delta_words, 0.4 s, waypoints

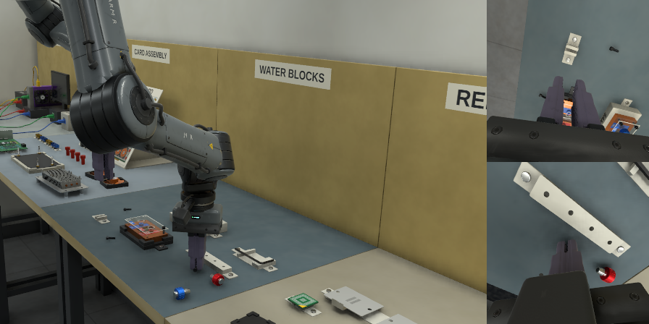R -79 485 1047, 0 100 1, 100 0 -9, 3. L -332 378 1303, 0 100 0, 72 0 69, 16. Base. Camera 505, 1 25 97, 100 -3 0

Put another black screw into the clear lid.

R left 8 up 49 away 5 tipaway 7 cw 25 tipleft 4 close 3 L right 0 B500500500
